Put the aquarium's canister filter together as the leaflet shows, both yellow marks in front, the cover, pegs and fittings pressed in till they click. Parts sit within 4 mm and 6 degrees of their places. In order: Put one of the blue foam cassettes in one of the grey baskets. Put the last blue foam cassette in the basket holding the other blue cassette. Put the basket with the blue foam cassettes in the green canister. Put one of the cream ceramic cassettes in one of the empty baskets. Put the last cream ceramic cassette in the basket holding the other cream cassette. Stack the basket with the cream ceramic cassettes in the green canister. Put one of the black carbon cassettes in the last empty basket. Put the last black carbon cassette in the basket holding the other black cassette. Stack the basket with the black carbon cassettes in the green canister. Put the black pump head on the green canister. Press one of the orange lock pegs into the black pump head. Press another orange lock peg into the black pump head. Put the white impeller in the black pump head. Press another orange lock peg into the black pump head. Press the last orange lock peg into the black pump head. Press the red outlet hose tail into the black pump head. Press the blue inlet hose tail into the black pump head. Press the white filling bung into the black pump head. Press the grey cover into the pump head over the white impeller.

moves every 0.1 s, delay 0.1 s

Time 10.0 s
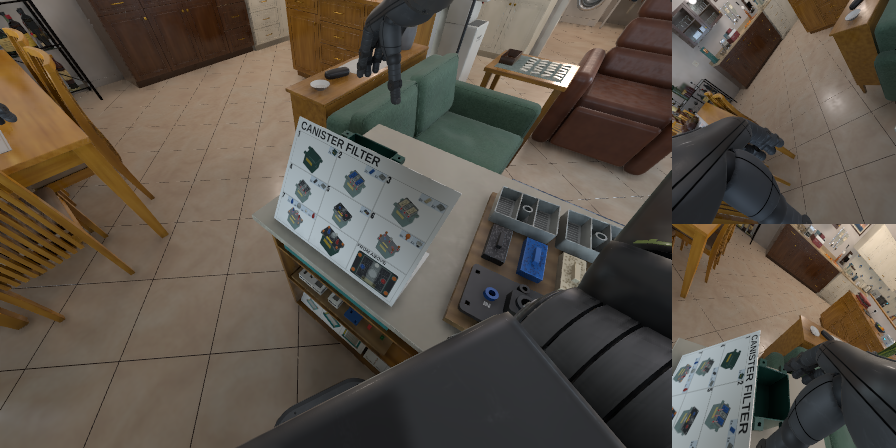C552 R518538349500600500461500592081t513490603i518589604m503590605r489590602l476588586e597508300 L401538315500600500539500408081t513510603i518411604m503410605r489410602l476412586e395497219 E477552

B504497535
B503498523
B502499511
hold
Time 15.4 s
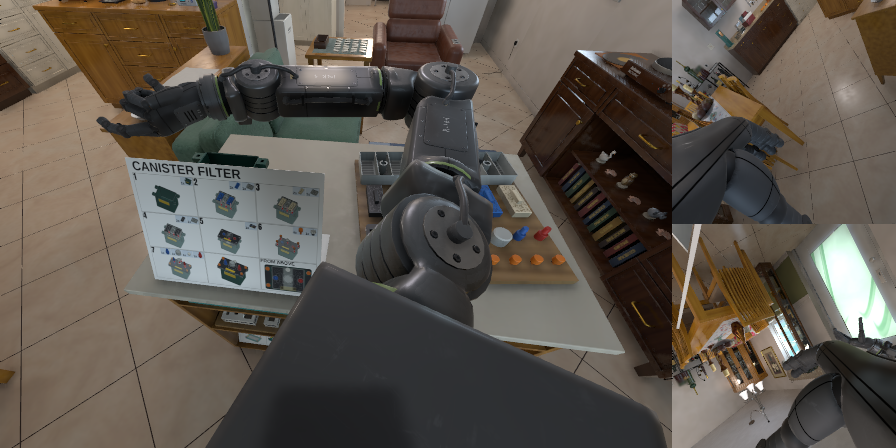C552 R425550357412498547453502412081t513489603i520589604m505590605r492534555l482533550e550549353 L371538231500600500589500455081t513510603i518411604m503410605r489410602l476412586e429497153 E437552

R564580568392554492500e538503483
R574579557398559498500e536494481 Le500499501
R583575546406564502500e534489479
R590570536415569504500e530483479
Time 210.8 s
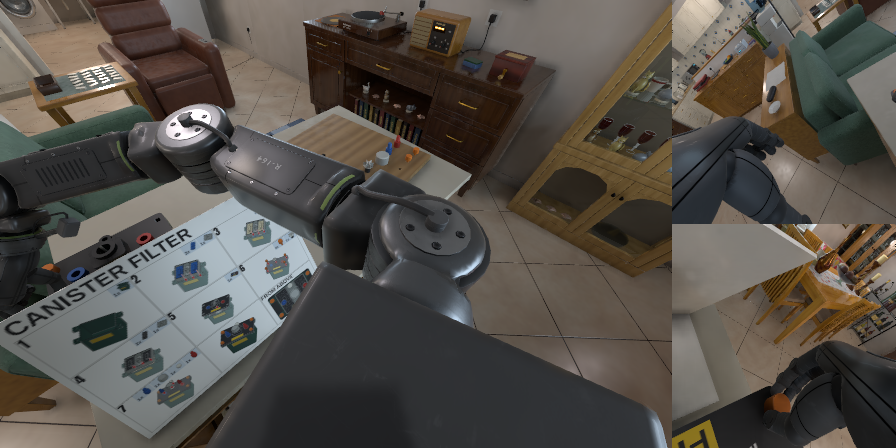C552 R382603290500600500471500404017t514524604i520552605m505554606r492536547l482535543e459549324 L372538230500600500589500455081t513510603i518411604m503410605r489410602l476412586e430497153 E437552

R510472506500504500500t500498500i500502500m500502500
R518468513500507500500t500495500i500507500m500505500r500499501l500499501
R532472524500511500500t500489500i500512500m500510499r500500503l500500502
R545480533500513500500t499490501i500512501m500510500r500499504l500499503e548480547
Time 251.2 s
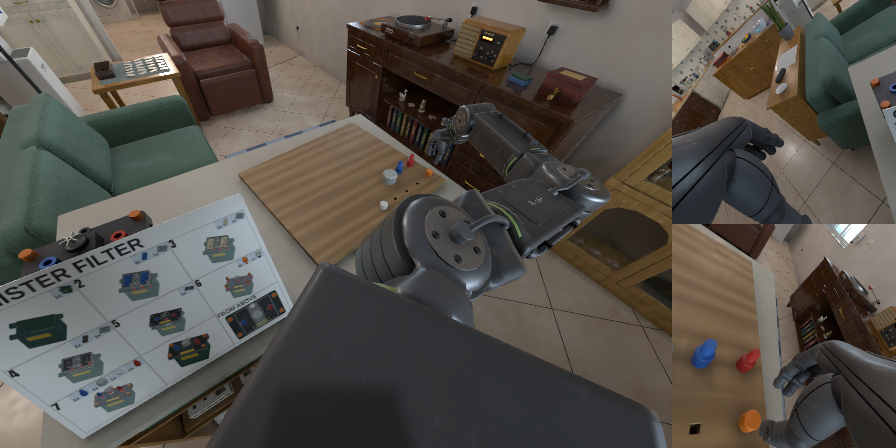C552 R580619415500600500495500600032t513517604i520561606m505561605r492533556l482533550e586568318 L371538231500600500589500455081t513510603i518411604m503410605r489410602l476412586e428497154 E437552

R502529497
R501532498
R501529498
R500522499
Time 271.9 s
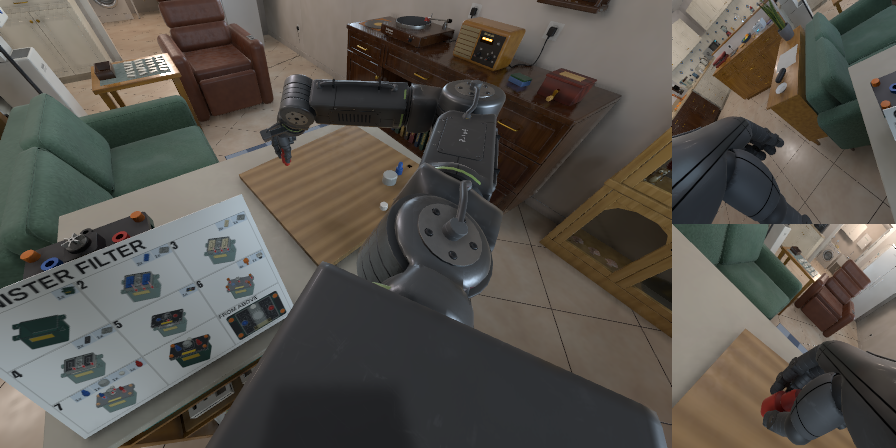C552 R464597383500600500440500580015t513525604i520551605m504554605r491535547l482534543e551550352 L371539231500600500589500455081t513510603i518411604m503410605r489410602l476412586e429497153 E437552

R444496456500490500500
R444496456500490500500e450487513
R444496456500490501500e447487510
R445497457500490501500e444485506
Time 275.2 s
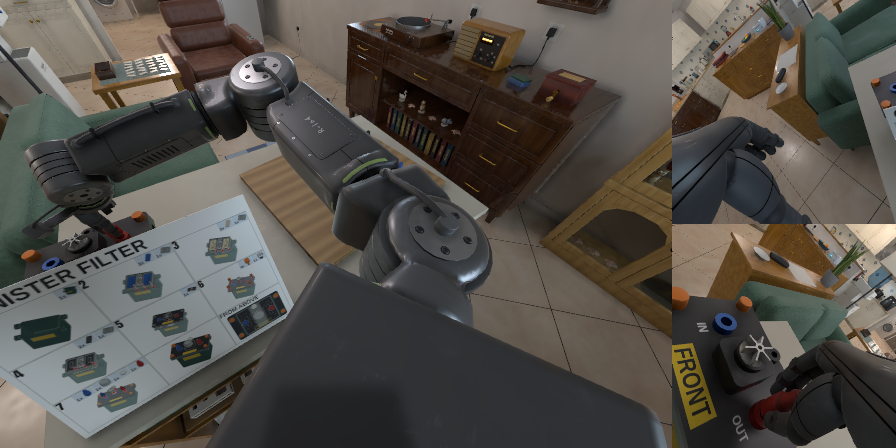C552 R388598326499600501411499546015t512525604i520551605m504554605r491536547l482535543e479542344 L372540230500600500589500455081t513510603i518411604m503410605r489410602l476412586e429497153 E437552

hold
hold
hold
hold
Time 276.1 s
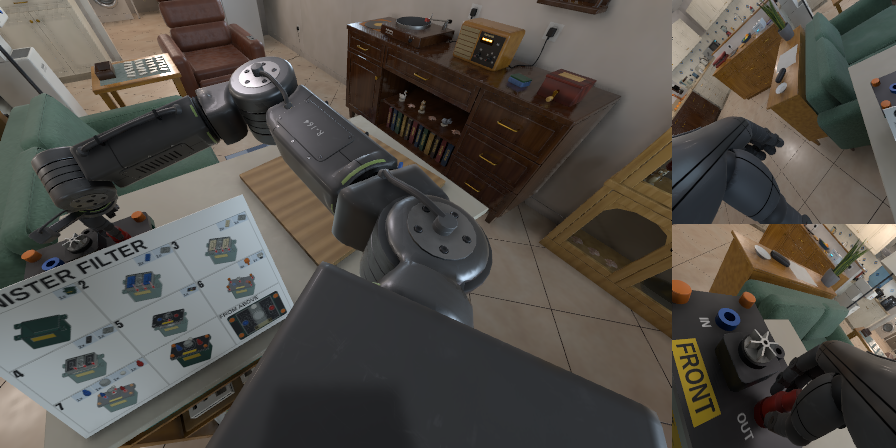C552 R387601326499600501411498546015t512525604i520551605m504554605r491536547l482535543e478543344 L372540230500600500589500455081t513510603i518411604m503410605r489410602l476412586e429497153 E437552

R501516500
R501516500t504527488m500486494
R501513500
R501506500
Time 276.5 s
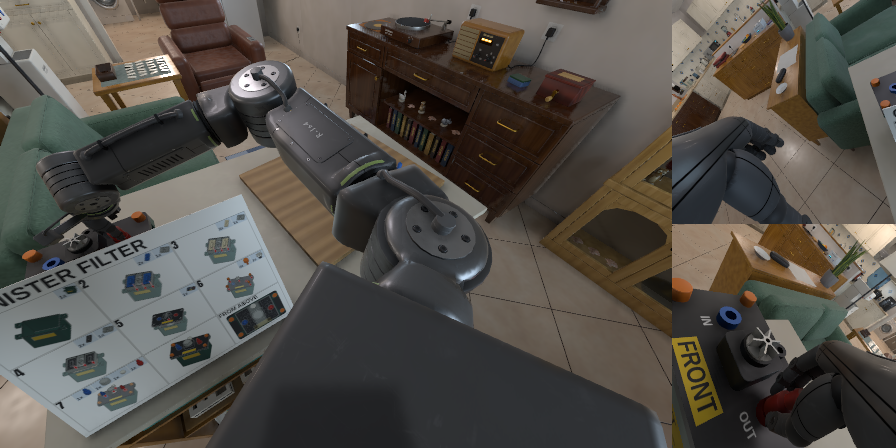C552 R387602327498600502411498546015t511525603i520551604m504554604r491536547l482535543e477544345 L371540231500600500589500455081t513510603i518411604m503410605r489410602l476412586e428497154 E437552

R501498500
R501497500
R501498500
hold
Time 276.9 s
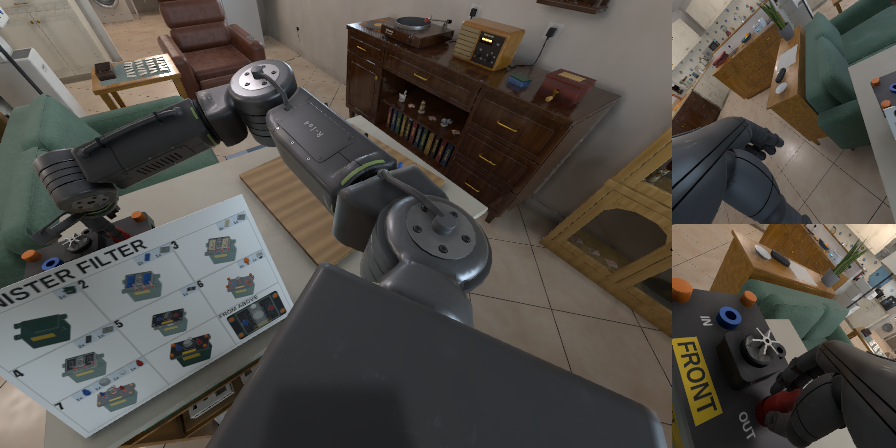C552 R388601326499600501411499546015t512525603i520551605m504554605r491536547l482535543e478543344 L371540231500600500589500455081t513510603i518411604m503410605r489410602l476412586e429497153 E437552

hold
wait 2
R501498500t503521493i498491497m500489496
R501496500t501507498i499497499m500496499
R501490500t500499500i500501500m500501500
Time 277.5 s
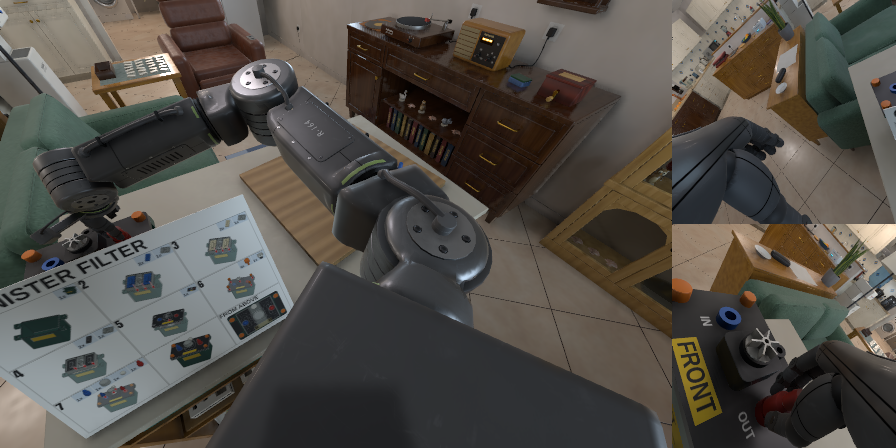C552 R388601326499600501411499546016t512524604i520551605m504555605r491536547l482535543e479543344 L372540230500600500589500455081t513510603i518411604m503410605r489410602l476412586e429497153 E437552

R501481500t500499500i500501500m500501500e499488498
R501465500500501500500t500499500i500502500m500502500
R506456501t500499500i500502500m500502500
R521462510500503500500t500494500i500508500m500507500r500500502l500498502
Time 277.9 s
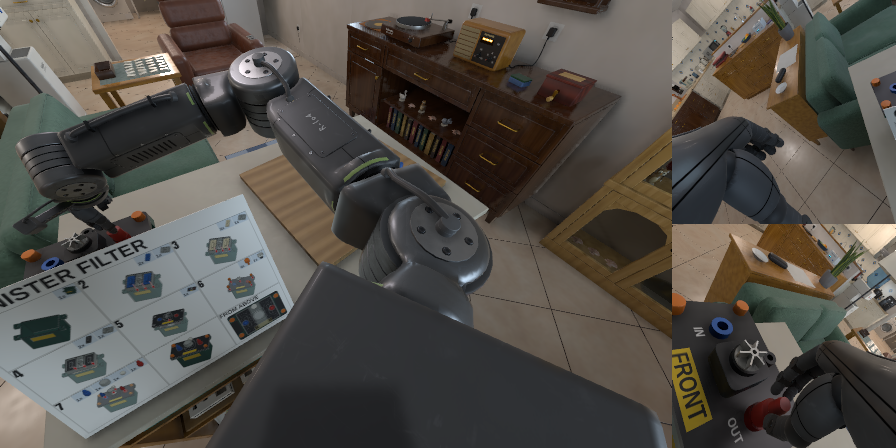C552 R388591327499600501411499546020t512522604i520553605m504557605r491536547l482535543e480538344 L372539230500600500589500455081t513510603i518411604m503410605r489410602l476412586e430497153 E437552

R540476521500504500500t500494500i500509500m501506500r500499503l500499502
R554491530500505500500m501504500r500498506l501498505
R561502534500505499500l500500503e556502525
R563509534499505499500r500500503l500500502e559506522
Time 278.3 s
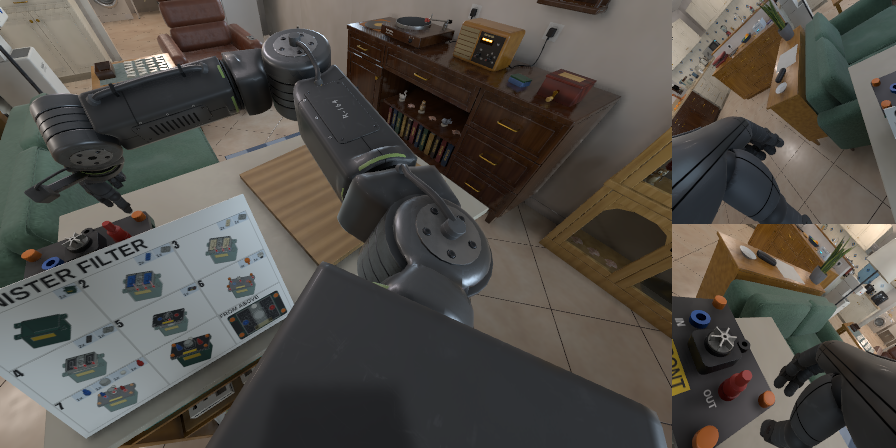C552 R403585335499600502414498551033t512517604i520562605m505562605r492534552l482533547e495536352 L372539230500600500589500454081t513510603i518411604m503410605r489410602l476412586e429497153 E437552

R563513533499505499500r500500502l500500501e560509518
R562514533499506499500r500500502l500500501
R562514533500506499500l500500501
R562515533500505499500l500500501
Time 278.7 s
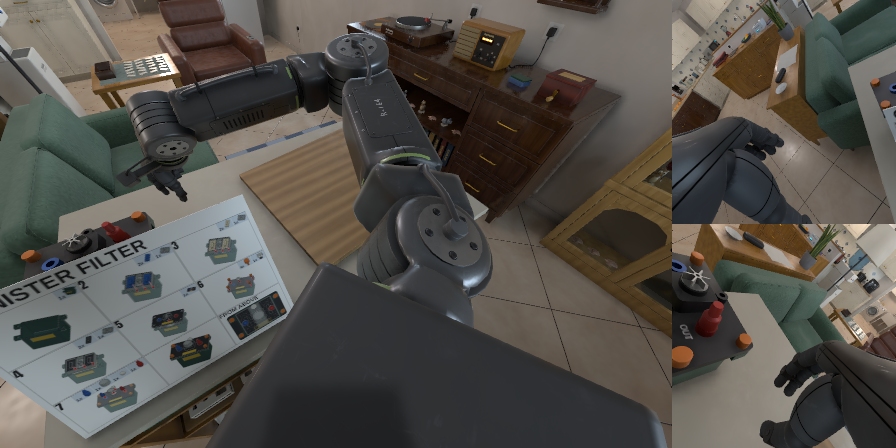C552 R424590346499600501417498556034t512516604i520562605m505562605r492534555l481533548e516540357 L372540230500600500589500454081t513510603i518411604m503410605r489410602l476412586e429497153 E437552

R563515533500505499500
R563514533500505499500l501500501
R563514533500506499500
R562514533500506499500
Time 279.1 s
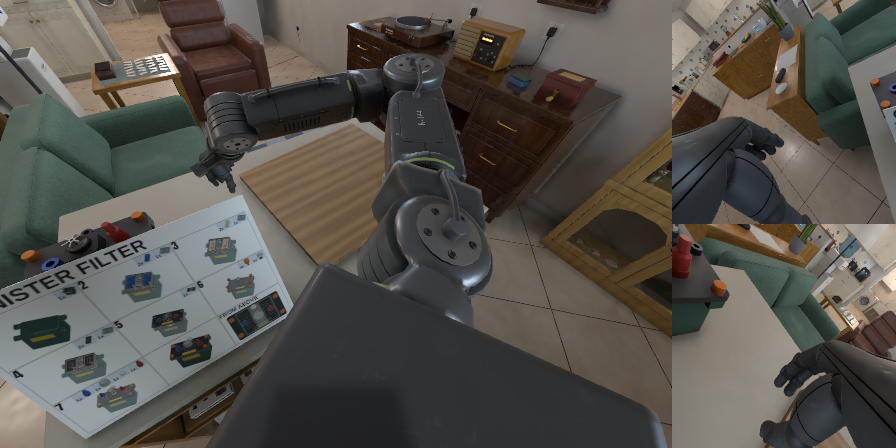C552 R444595358499600501421499561034t512516604i520562605m505562605r492534555l482533549e539547356 L371540230500600500589500454081t513510603i518411604m503410605r489410602l476412586e429497153 E437552

R562514533500506499500
R562514533500505499500l500499501
R561513532500505499500e552517473
R561513532500505499500e548518471
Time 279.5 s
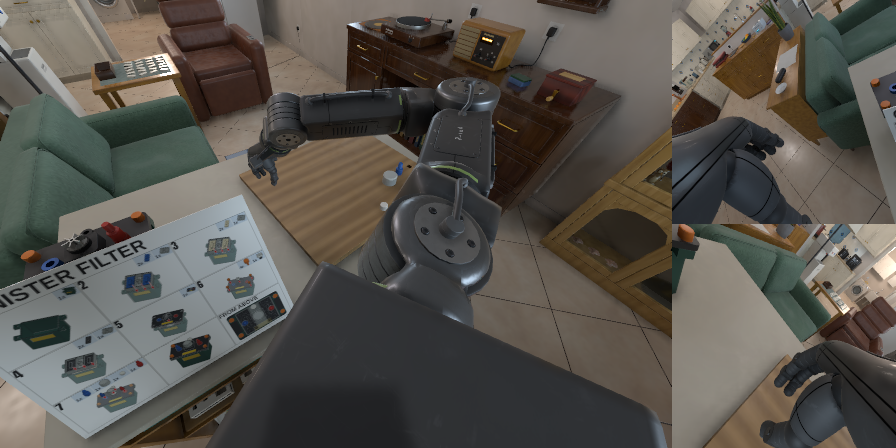C552 R465600369500600501425499566034t512516604i520562605m505562605r492534555l482533550e559552348 L371540231500600500589500454081t513510603i518411604m503410605r489410602l476412586e429497153 E437552

R561513532500506500500e544517469
R561514532500506500500e539513469
R561513533500506500500e535511469
R561513533500505500500e529510471
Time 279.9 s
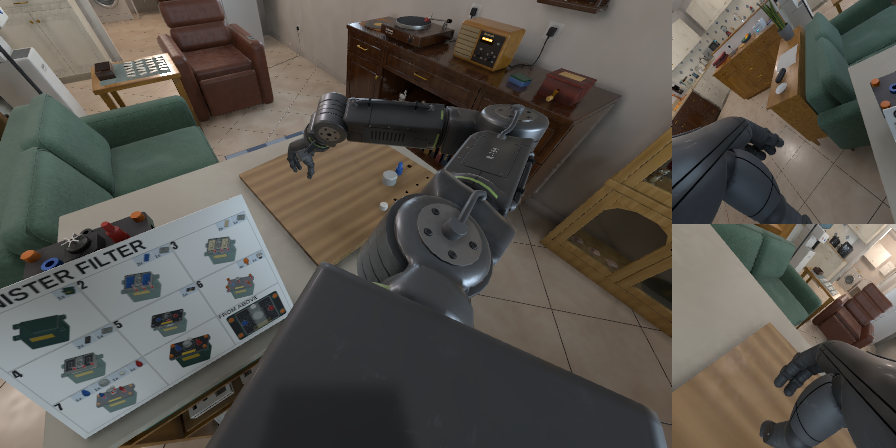C552 R486604381499600501429499571034t512516604i520562605m505562605r492534555l482532550e573557337 L371539231500600500589500455081t513510603i518411604m503410605r489410602l476412586e429497153 E437552

R562513533500505499500
R562513532500505499500
R562513532500506499500
R561513532500506500500e513504483
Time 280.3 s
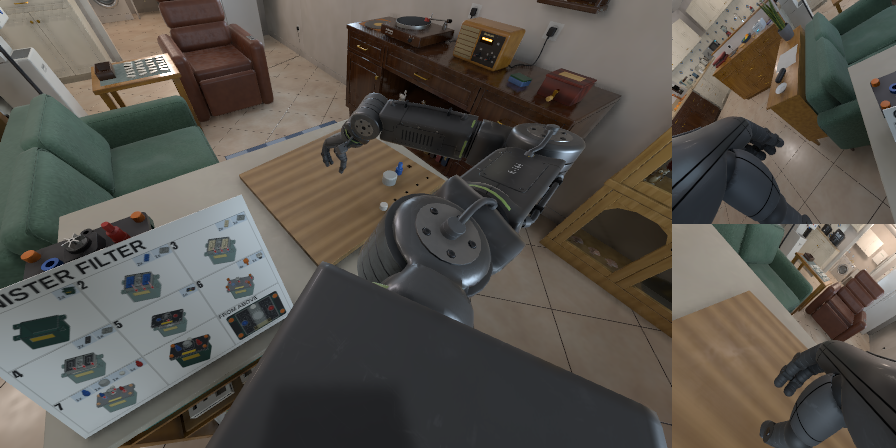C552 R507609392500600500433500575034t512516604i520562605m505562605r492534555l482532550e581559329 L371540231500600500589500454081t513510603i518411604m503410605r489410602l476412586e428497153 E437552

R561513532501506500500e509506487
R561513532501505500500e507507489
R561512532501505500500e503508494
R561512533500506499500
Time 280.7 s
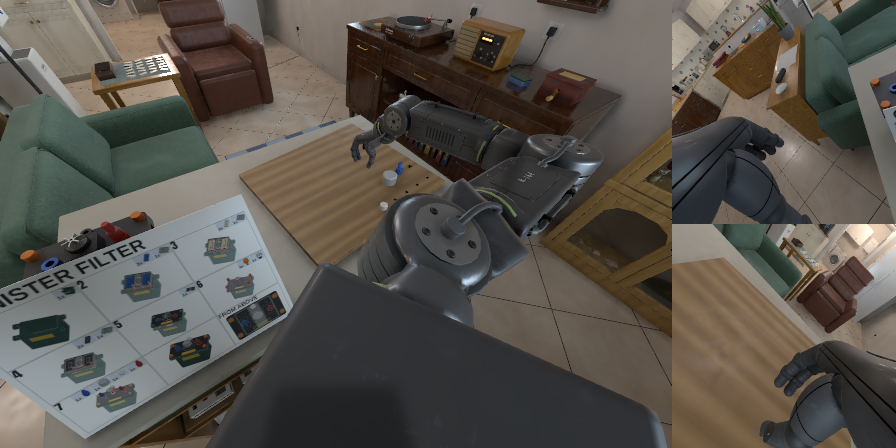C552 R527614404499600500438500579034t512516604i520562605m505562605r492534555l482532550e584561325 L371539231500600500589500455081t513510603i518411604m503410605r489410602l476412586e428497153 E437552

R561512532500506499500
R558512531501505499500
R554511529501505500500
R545509524501504500500
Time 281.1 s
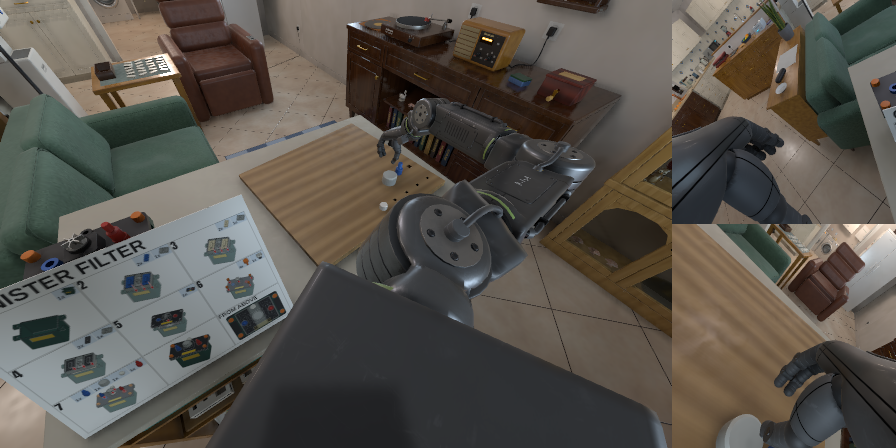C552 R547618415499600500443500582034t512516604i520562605m505562605r492534555l482532550e582564326 L371539231500600500589500454081t513510603i518411604m503410605r489410602l476412586e428497153 E437552

R535507518501504499500
R521503510
R510500504
hold
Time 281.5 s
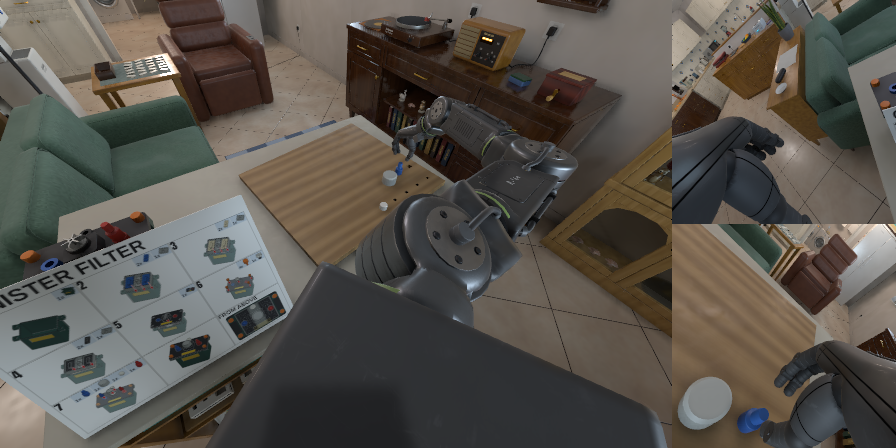C552 R556620420500600500446500584034t512516604i520562605m505562605r492534555l482532550e580565328 L371539231500600500589500455081t513510603i518411604m503410605r489410602l476412586e428497153 E437552

R500499499500500500500
R500499499
hold
hold
R500510499
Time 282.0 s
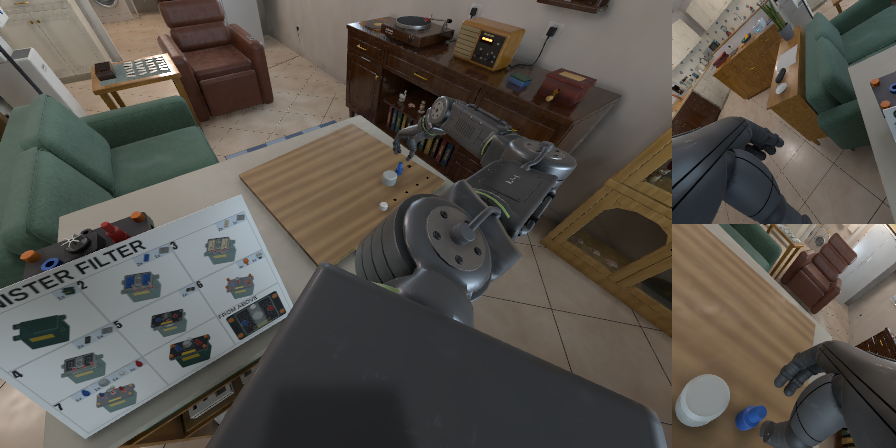C552 R557620420500600500446500584034t512516604i520562605m505562605r492534555l482532550e580565329 L371539231500600500589500455081t513510603i518411604m503410605r489410602l476412586e428497153 E437552

R500521499
R500531500
R500534500
R501530499
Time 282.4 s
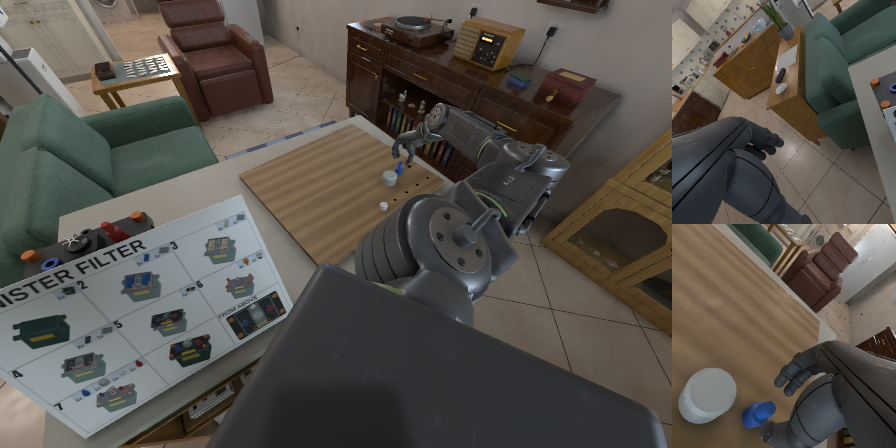C552 R557628420500600500446500584034t512516604i520562605m505562605r492534555l482532550e577568330 L371539231500600500589500455081t513510603i518411604m503410605r489410602l476412586e428497153 E437552

R501523498
R500513498
hold
hold
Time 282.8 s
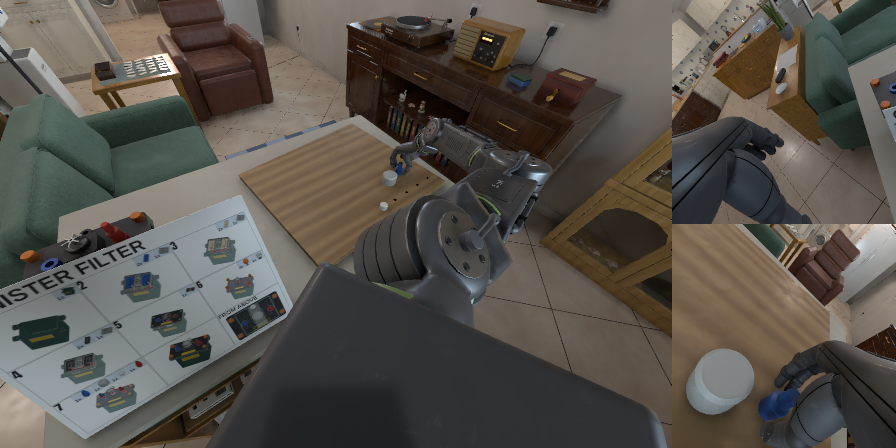C552 R557636420500600500446500584034t512516604i520562605m505562605r492534555l482532550e576571331 L371539231500600500589500455081t513510603i518411604m503410605r489410602l476412586e428497153 E437552

hold
R501499499
hold
Rt501504500i500496500m500495500
hold
Ri500496500m500495500
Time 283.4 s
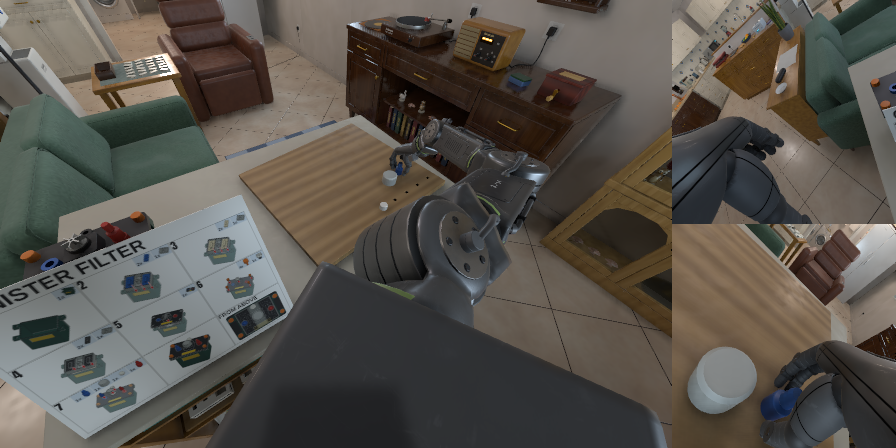C552 R557636420500600500446500584030t512518604i520560605m505560605r492534555l482532550e576571331 L371539231500600500589500455081t513510603i518411604m503410605r489410602l476412586e428497153 E437552

Rt500503500i500496500m500495500
Ri500496500m500495500
Rt500503500i500496500m500495500
Rt500503501i500496501m501500500
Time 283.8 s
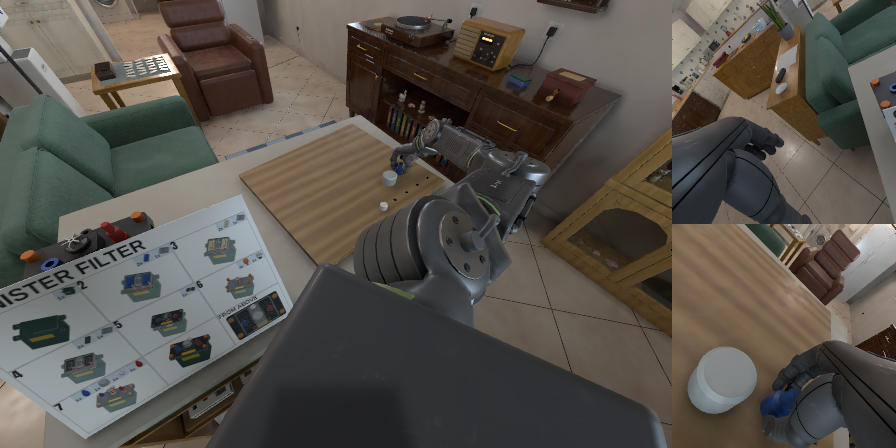C552 R557636420500600500446500584022t513521604i520556605m505555606r492534555l482532550e576571331 L371539231500600500589500455081t513510603i518411604m503410605r489410602l476412586e428497153 E437552

Ri500496500
Rt500498500i500494500m500501499
Rt501510497i499495498m499492497l500500499
Rt502519494i498491497m499488496r500500497l501500498
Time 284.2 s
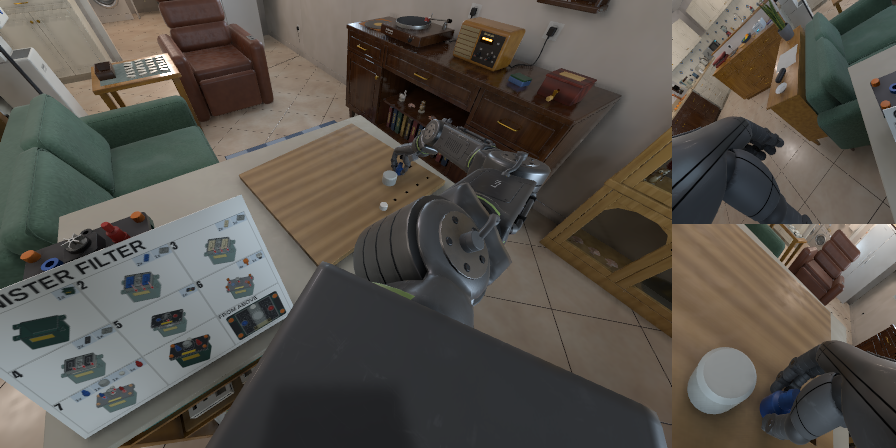C552 R557636420500600500446500584020t512521605i521553606m505555605r492534555l482532550e576571331 L371540231500600500589500455081t513510603i518411604m503410605r489410602l476412586e428497153 E437552

Rt502519494m500490497
R501494499t502521493i498491496m500490496l501501498
R501486499t502520493r500500498l501500498
R496475496500498500500i498490496r500500498
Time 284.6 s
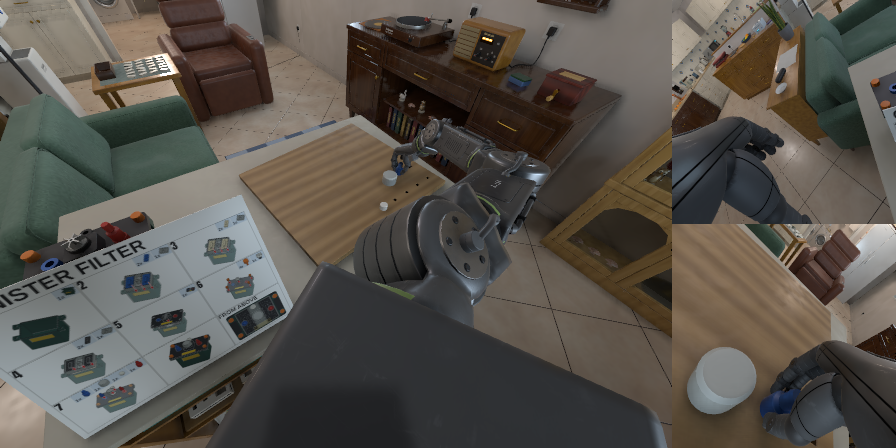C552 R557635420500600500446500584017t513524604i520552605m505553605r492534552l483533548e576570330 L371539231500600500589500455081t513510603i518411604m503410605r489410602l476412586e428497153 E437552

R489465492500496500500t502520493r500500498l500500498
R477461486500494500500e513486490
R463462478500493500500t502524491i499488496m499488495r500500498l500500498
R452467472500492500500t502526489i498487495m499487494r500500498l500500498
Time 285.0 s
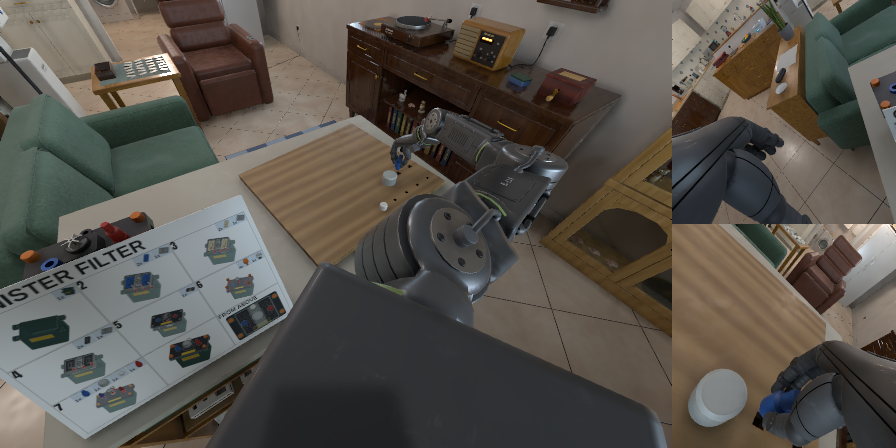C552 R552624417500600500442500582017t513524604i520552605m505553605r492534550l482533546e580565327 L371539231500600500589500455081t513510603i518411604m503410605r489410602l476412586e428497153 E437552

R446471468500491500500t502527488i498486495m500486493
R444474466500491501500r500501498l500501499
R443475466500491501500e504491497
R442476465499491501500t502527489e501494500
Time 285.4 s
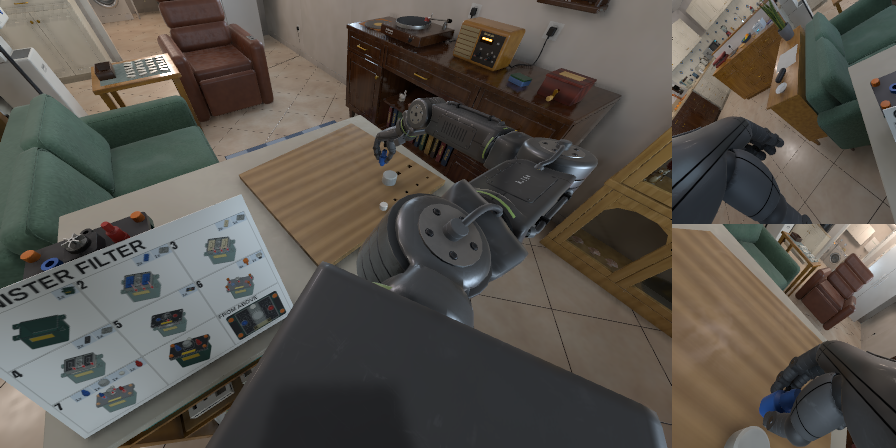C552 R534614407501600501434500575016t513524604i520552605m506554605r492534548l482533544e584561325 L371539231500600500589500455081t513510603i518411604m503410605r489410602l476412586e428497153 E437552

R442476465499491501500e497496505
R442476466499491501500
R442477466500491501500
R442477466500491501500
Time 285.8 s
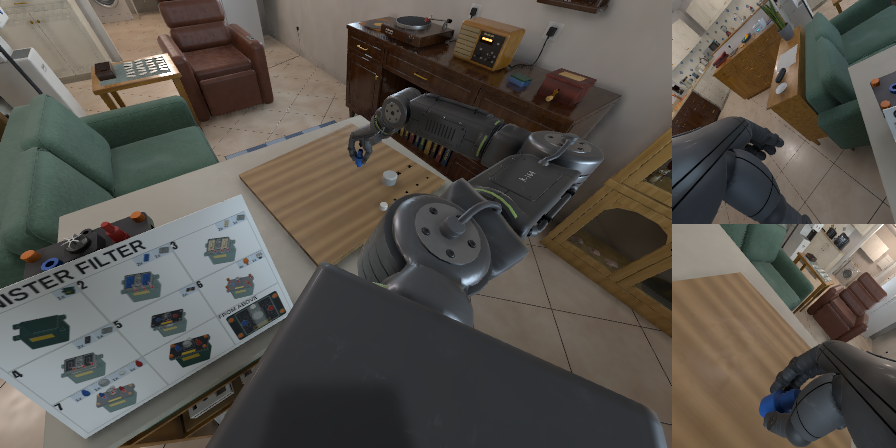C552 R514606396500600500427500568016t512524604i521552605m507554605r492534548l482534543e582559327 L371539231500600500589500455081t513510603i518411604m503410605r489410602l476412586e428497153 E437552

R442477465499491500500
R442477466499491500500e482494522
R443479465500491500500e478496524
R443480466500491501500e473496526
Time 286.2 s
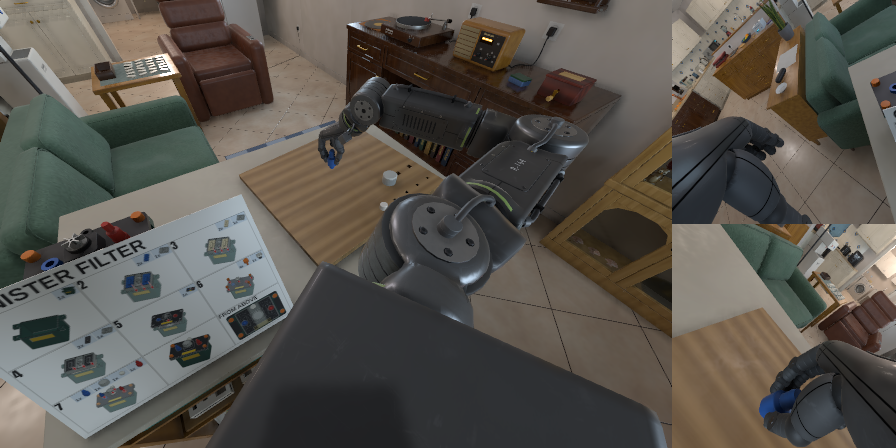C552 R494599385501600500420501560016t512524604i521552605m507554605r492534548l482534543e576556335 L371539231500600500589500455081t513510603i518411604m503410605r489410602l476412586e428497153 E437552

R442480466500491501500
R442481465500491501500
R442482465500491501500t504527489m498485493r500501499l500501499
R442484465500491501500
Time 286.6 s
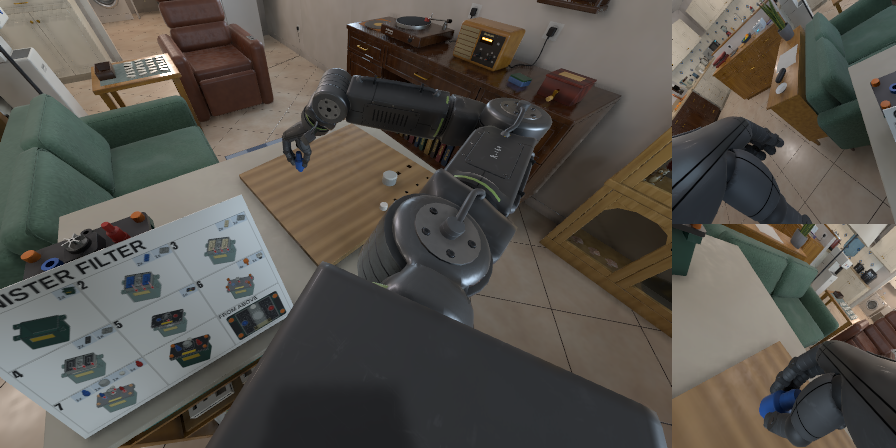C552 R474593374501600501414500552016t512524604i521552605m507554605r492535548l482534543e565553344 L371540231500600500589500455081t513510603i518411604m503410605r489410602l476412586e429497153 E437552

R441485465499491500500
R441486465500491500500
R441487465500491501500
R441488465500491501500
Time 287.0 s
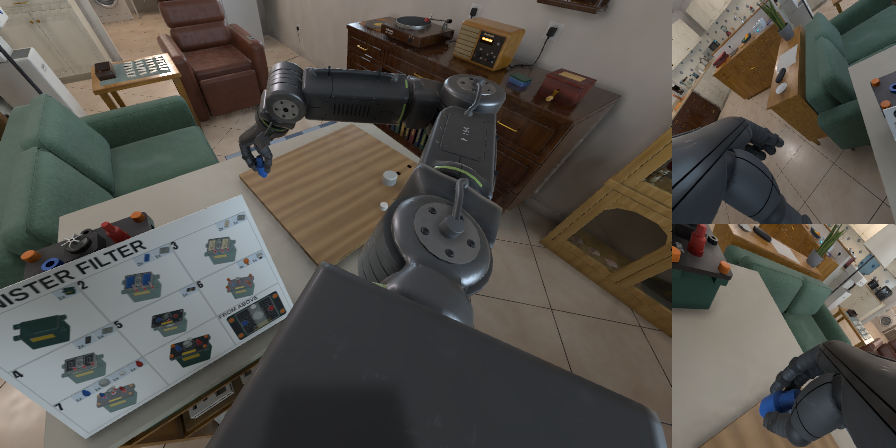C552 R454588362501600500409501542016t513524604i520552605m506554605r492535547l482535543e548548353 L371540231500600500589500455081t513510603i518411604m503410605r489410602l476412586e429497153 E437552

R441489464500491501500
R441490464500491501500e438484510
R441491464500491501500
R441492465500491501500
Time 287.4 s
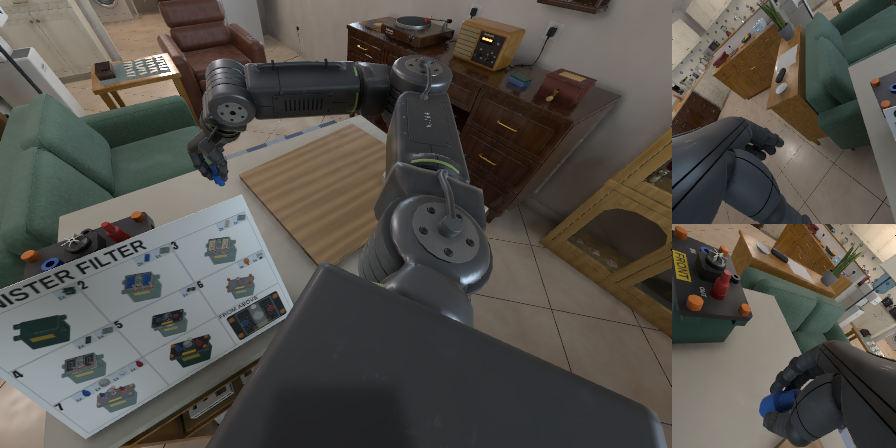C552 R434584351500600500405500532016t513524604i520552605m506553605r492535547l482535543e527543357 L371540231500600500589500455081t513510603i518411604m503410605r489410602l476412586e429497153 E437552

R441493465500491501500
R441494464500491501500
R440494464500491501500e436490487
R440494465500491501500
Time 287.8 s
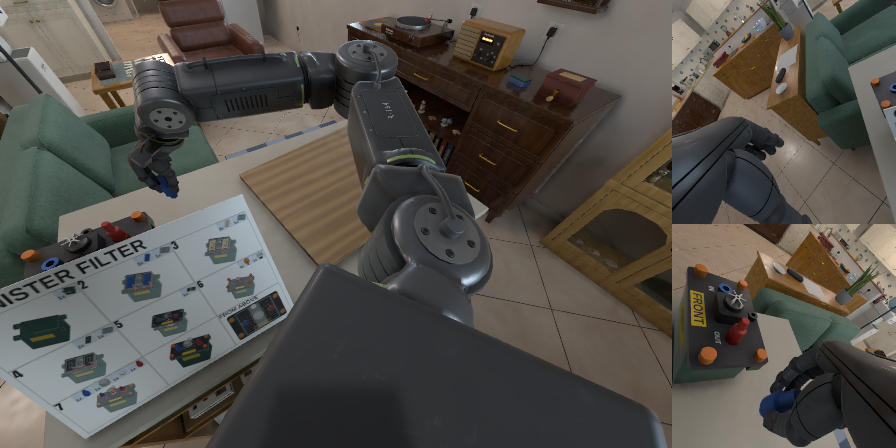C552 R413582339501600500403501522016t513524604i520552605m506553605r492535547l482535543e505540355 L371539230500600500589500455081t513510603i518411604m503410605r489410602l476412586e429497153 E437552

R440494465501492501500
R441495465500492501500
R441496465500491501500
R441499466500491501500
